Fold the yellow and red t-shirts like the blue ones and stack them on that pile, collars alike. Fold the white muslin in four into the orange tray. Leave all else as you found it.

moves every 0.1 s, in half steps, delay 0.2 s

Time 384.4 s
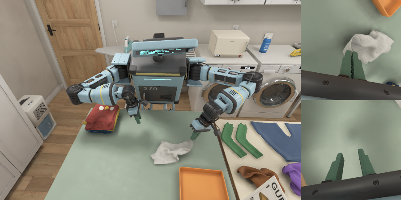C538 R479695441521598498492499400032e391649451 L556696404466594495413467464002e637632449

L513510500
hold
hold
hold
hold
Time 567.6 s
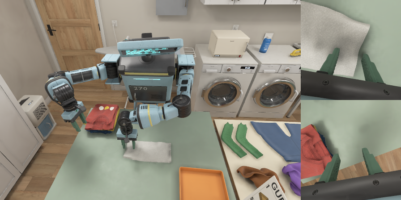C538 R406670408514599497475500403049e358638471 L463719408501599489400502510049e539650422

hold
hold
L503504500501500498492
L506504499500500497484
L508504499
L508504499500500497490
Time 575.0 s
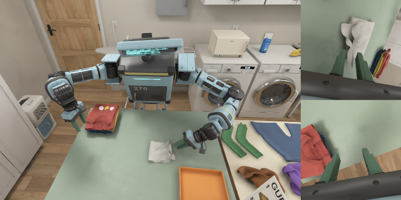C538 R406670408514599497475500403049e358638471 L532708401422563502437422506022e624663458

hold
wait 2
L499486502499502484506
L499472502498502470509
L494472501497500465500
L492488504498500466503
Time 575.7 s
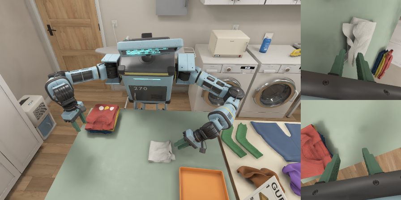C538 R406670408514599497475500403049e358638471 L533707401426567503433426506028e624661457

L489492504499502469500
L489492504498502470504
L488492503498500470500
L488492503499500469500
L488498503498500470500e465476463
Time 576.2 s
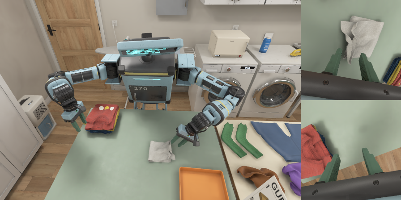C538 R406670408514599497475500403049e358638471 L530703402450586502414450508038e619655449

L488504503498500473503
L488508503498500473500
L486508505498500473500
L486506505500502474500
L486510505500502474500
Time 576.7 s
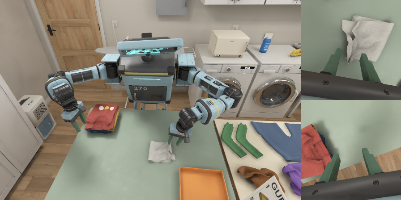C538 R406670408514599497475500403049e358638471 L527703403475597501404475509041e609650439

L488522503498500470500
L489530504498500470500
L493520502497500480500
hold
hold
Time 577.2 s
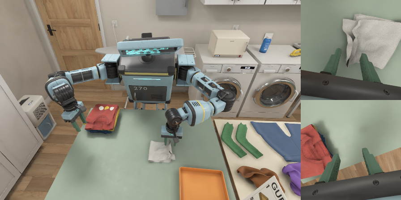C538 R406670408514599497475500403049e358638471 L524707404500600500400500510041e596649430

hold
hold
L496518499502500504497
L496532499501500508494
L496536499e503514502
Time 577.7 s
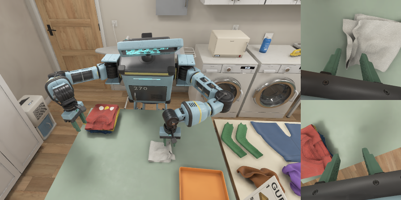C538 R406670408514599497475500403049e358638471 L523708404504600499401504509041e595649429

L497532500
L497524500
L500516500500500500491
L504508498
L508502499500500500490
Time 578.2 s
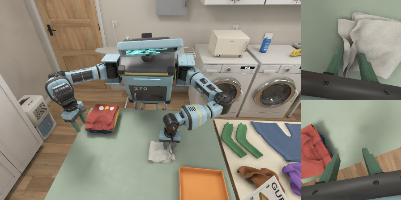C538 R406670408514599497475500403049e358638471 L522716404500600500400500509035e595653430

L510496500500500500490
L510492500500500500492
L508492499500500500492
L508492499500500500494
L508492499
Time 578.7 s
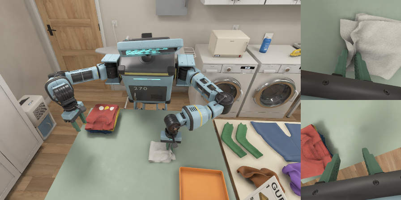C538 R406670408514599497475500403049e358638471 L524717404500600500400500509012e597653431

L508492499500500500495
L506496499
hold
hold
L499500502501500508500
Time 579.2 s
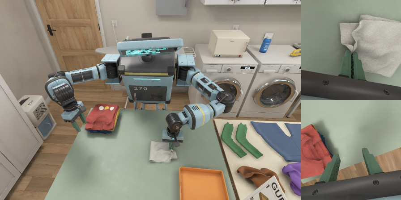C538 R406670408514599497475500403049e358638471 L526715404500600500400500509002e598652432

L497498500503500515500
L498498499504500518500
L498498499501500518500
L496498502501500518500
L496496502503500520500
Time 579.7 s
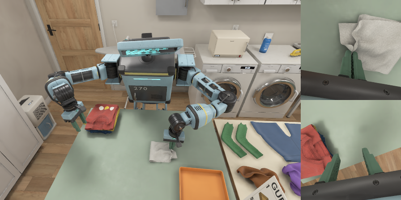C538 R406670408514599497475500403049e358638471 L526714403491600501401491509002e602653434

L496498502503500520500
L496498502503500520500
L494498501501500518500
L494500501501500518500
L494498501503500520500
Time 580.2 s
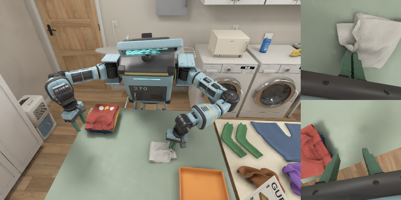C538 R406670408514599497475500403049e358638471 L525714404474596503404474509002e608656439

L496498502503500520500
L496500502503500520500
L494500501501500518500
L496502499501500518500
L497500500503500520500
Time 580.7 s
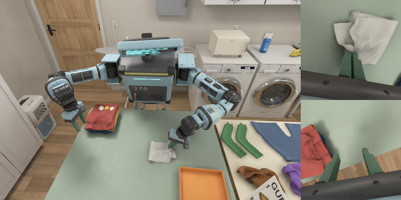C538 R406670408514599497475500403049e358638471 L524713404457590504410457508002e613659443

L496500502503500520500e513502513
L496500502502500517500
L497500500502500517500
L497500500503500520500
L497502500503500520500
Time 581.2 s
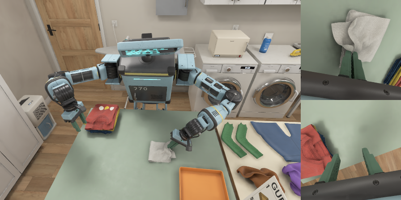C538 R406671408514599497475500403049e358639471 L523713404442582505419442508002e616661447

L496502502501500518500
L496502502501500518500
L497502500503500520500
L497502500503500520500
L497502500502500517500
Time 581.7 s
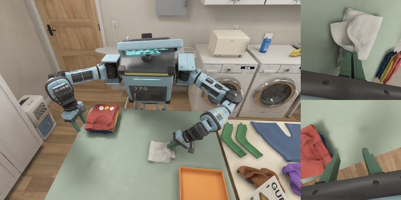C538 R406670408514599497475500403049e358639471 L522714404429570506430429507002e619665451

L497500500501500518500
L497500500502500517500
L499502502501500511500
hold
hold
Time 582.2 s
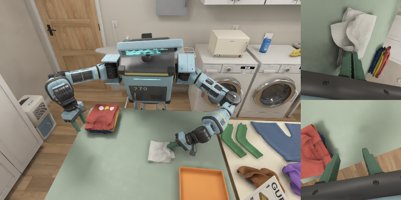C538 R406670408514599497475500403049e358639471 L521714404418557507443418505002e620669455

hold
hold
L496500499
L491498498500500500510
L491498498500500500507
L494496501500500500505
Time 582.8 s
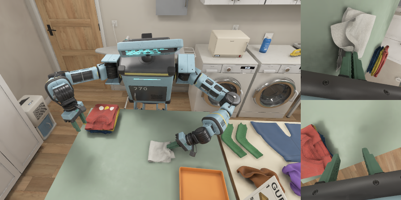C538 R406670408514599497475500403049e358639471 L520714404417556508444417505004e620670455

L497496500
L500496500
L510496500
L524496498
L535498497
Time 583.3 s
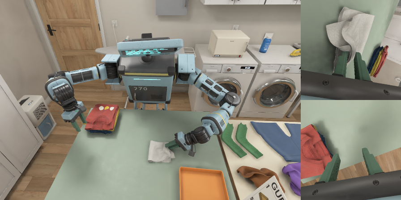C538 R406670408514599497475500403049e358639471 L519713404417556508444417505016e619670454

L541498496
L544494496501500498503
L540488498499500494504
L532482497497500488500
L524480498498500483500
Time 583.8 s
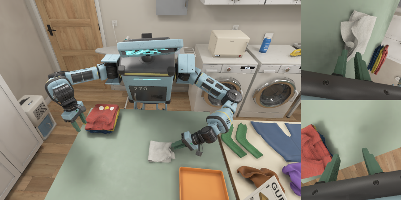C538 R406670408514599497475500403049e358639471 L530712404418557507444418505020e623668458

L514486498500500487500
hold
hold
hold
L499490502493506492503
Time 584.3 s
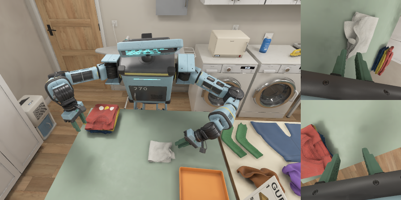C538 R406670408514599497475500403049e358639471 L534708403423564507436423506020e625664459

L499480504488510486504
L501476506485510483500e501476493
L501478506485510483500e499474492
L495484506482516484500
L488490506483520487504
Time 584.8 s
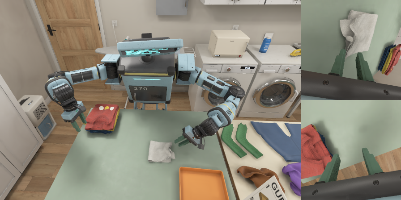C538 R406670408514599497475500403049e358639471 L534705404431572506430431516024e625661458

L485494509483522487500
L485494509483524487500
L487494507483524487500
L485494506483522487504
L487494507483522487500
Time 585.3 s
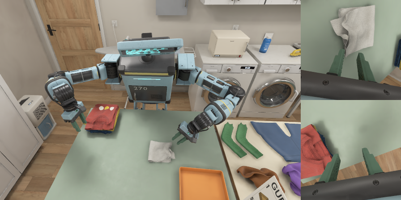C538 R406670408514599497475500403049e358638471 L531702406442581505427445541028e622658454

L485494509483524487500
L485494509483522487500
L484494508483522487504
L484500508485526486500
L482504507489530489500
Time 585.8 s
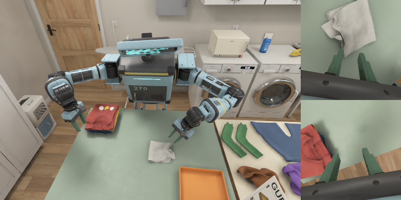C538 R406670408514599497475500403049e358638471 L527701409454589502432463563036e618656449

L482504507489530489500e477492474
L482504507489530489504
L481504508489530489500
L483504509489532489500
L483504509489532489500
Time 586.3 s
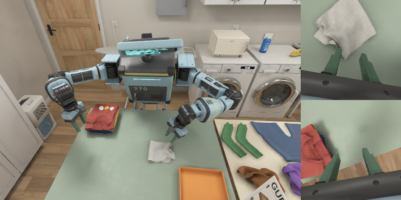C538 R406670408514599497475500403049e358639471 L522702410465594503449478583040e612655442

L482504507489530489504
L482506507489530489500
L482506507489530489500
L484510508490530490500
L485516506493530492500
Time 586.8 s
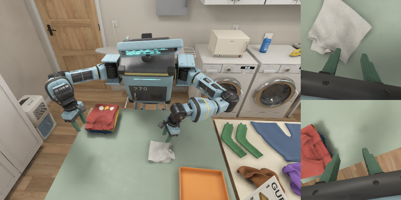C538 R406670408514599497475500403049e358639471 L517703413476597501474492596044e605654436

L486520505493530492500
L486520505493528492500e481498488
L488518506495528494500
L488516506495528494500
L492512504496518495500
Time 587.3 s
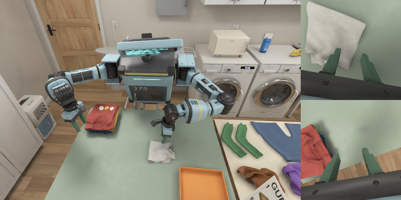C538 R406670408514599497475500403049e358639471 L514707414483599500501500600044e599655432

hold
hold
hold
L500524500
L501546498
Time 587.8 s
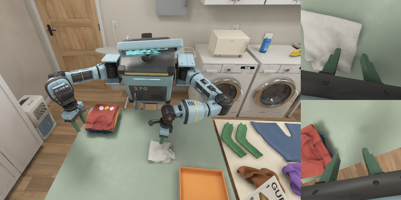C538 R406670408514599497475500403049e358638471 L512709415486599500512502599044e596655431

L501548498
L500534497
L498522499
L500514500
hold
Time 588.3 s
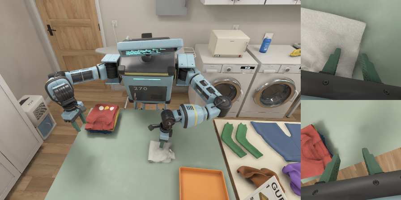C538 R406670408514599497475500403049e358638471 L512718414486599500511502599044e596660431

hold
L500504497500500500493
L499504494500500500487
L499504494
L501504496500500500490
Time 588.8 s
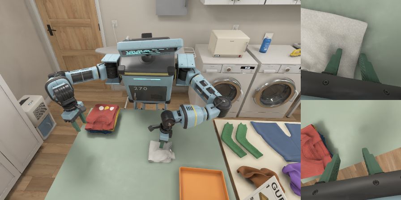C538 R406670408514599497475500403049e358638471 L512719413486599499511503599032e595660431

L501504493500500500490
L499504494500500500496
L501504493
L501504493
hold
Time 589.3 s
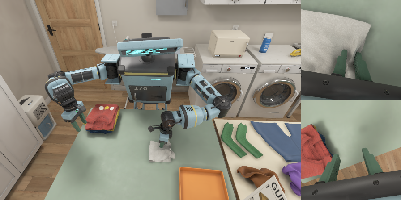C538 R406670408514599497475500403049e358638471 L512719412486599498512503599018e595660431

hold
hold
L499504494497498500492
L499504492497500500491
L499504492
L499504494500500500495
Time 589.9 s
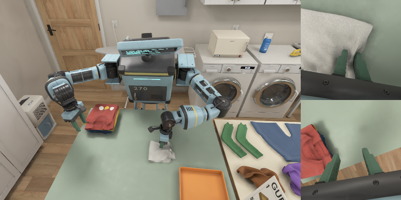C538 R406670408514599497475500403049e358638471 L512719411486599497511504599010e595660431

L499504494500498500495
L501506498
L501506498498500499500
hold
L501506498500500500490
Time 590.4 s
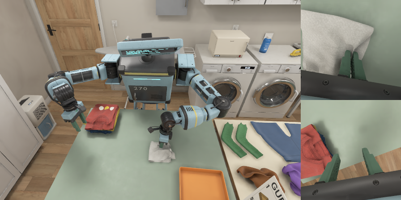C538 R406670408514599497475500403049e358638471 L511719410485599497511505599004e595660431

hold
hold
L501496498498500499500
L502486497496500499500
L499476494494500501500
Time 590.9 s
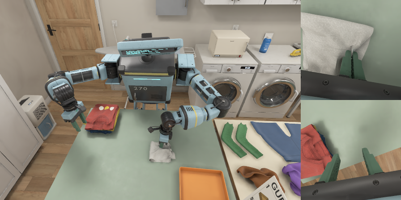C538 R406670408514599497475500403049e358638471 L511719410485599496511505599002e595660431

L499472494492500501500e504478498
L501470493492500501500
L499470492492500501500
L499480494494500501500
hold
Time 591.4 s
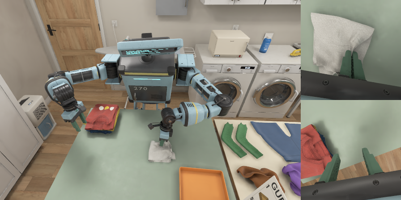C538 R406670408514599497475500403049e358638471 L512712408485598490511512599002e596656431

hold
hold
L500502503486500502500
L499504507472500504500
L500506513468500506500
L500508513469500504500
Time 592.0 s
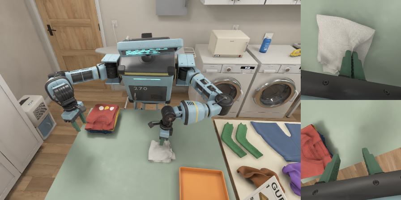C538 R406670408514599497475500403049e358638471 L512711408484598484511517598002e597655431

L501510511468500503500
L500512510466502504500
L500512513468502506500
L500510513469500504500
L499504507480500503500e499512502
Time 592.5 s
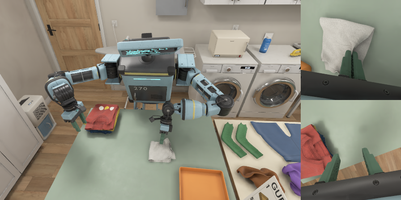C538 R406670408514599497475500403049e358638471 L512713411481588456510546588002e600660434

L499502502
hold
L501500498
hold
hold
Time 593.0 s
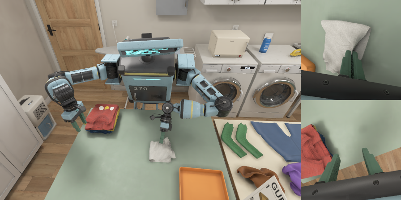C538 R406670408514599497475500403049e358639471 L512715413479580444509559580002e600663435

L495502496498500499500
L490504490497500500510
L492502491497500500507
L495498496497500500510
L499496502
L501494506500500500505
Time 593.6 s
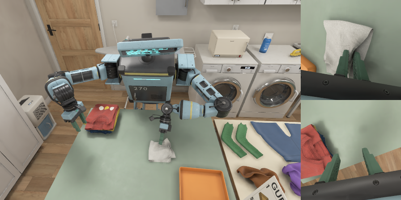C538 R406670408514599497475500403049e358639471 L511715411479579443509560580008e599664434

L503488512504500501500
L504482521508500499500
L508474526514500498500
L512464527520500497504
L524456518525498497500
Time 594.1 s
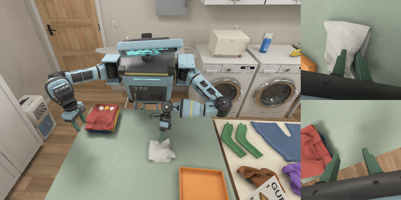C538 R406670408514599497475500403049e358639471 L511712414480581445509558581020e599662434

L534452511529498495500
L526466505522500497500
L510486503
hold
hold
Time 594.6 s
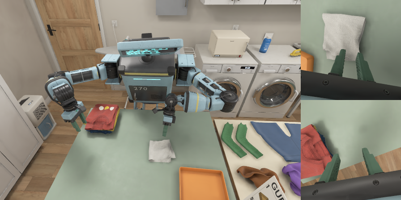C538 R406670408514599497475500403049e358638471 L517702418482591463510540591024e604653436

R529504505500488500500 L519476492508502506506
R562510508500476500497 L538454487516504512510
R585516510499472502500e523496464 L543452483519506515500
R593522511498470503500 L539462482516504515503
R594526509499470504500 L536464480515502514500
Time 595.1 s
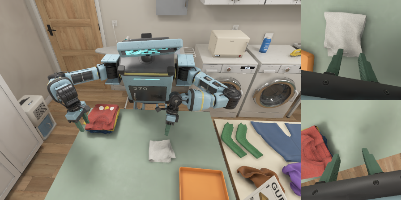C538 R412672409514599498484500401046e360639468 L521697417477592469510534593034e611650440

R594528509499470504500 L536466480515502514504
R595526511499470504500 L536466480515502514500
R597526512498470503497e549498447 L537466481515502514504
R597526512498470503497e554500446 L536466480513502515500
R593526511499470504500e559506447 L535466481513502515503
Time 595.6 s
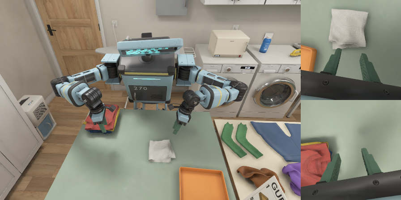C538 R437678412510600500511499401046e370640455 L531687412464592483509522597041e622647451

R587530509499472504500e561510451 L527468481512502514500
R579536508498476503500e561512456 L521474483511502511503
R577538509497478500500e557516463 L515476484510500510500
R577538509497478500500 L515476484509500512504
R577536509498478503500 L515476484509500512500
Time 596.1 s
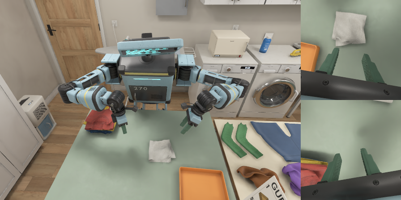C538 R461686415506600500537498407043e386641442 L539678407452587494509511599051e626646457

R578536507498478503500 L517474485509500512503
R577538509499478502500 L517474485509498512500
R574538506499480502500 L515476484509498512500
R562540505496484502500 L511482489508500509500
R552544505497488500500e550516488 L509486492505500506500e500494500
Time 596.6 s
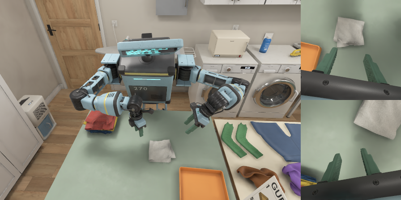C538 R481696417504600500555498417043e404646433 L543671403442582501508504600058e626646458

R548546504499490502500 L505488494502500507500e500494500
R543544503499492502500 L502490494502500507503e500498500
R526528502 L504494495
hold
hold
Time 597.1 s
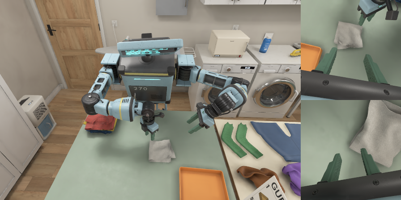C538 R496708418502600499565498424043e419651430 L545667401436577505508500600061e626645458

hold
hold
hold
R501524498
R502548497
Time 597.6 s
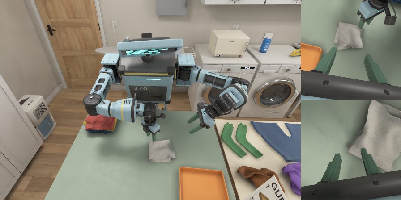C538 R497709418502600498565497424043e420652430 L546667401436577505508500600061e626645458

R503550500
R500534500
R500522500
R498514499
R500508500
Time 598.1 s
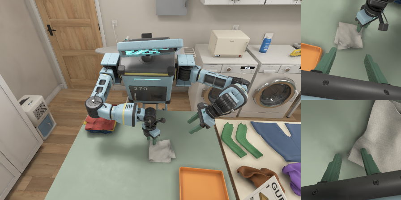C538 R497719418502600498565497424043e420657431 L546667400436577505508500600061e626645458

hold
hold
R501504498500500500493
R502504497500500500486
R505504494
R504504495500500500493
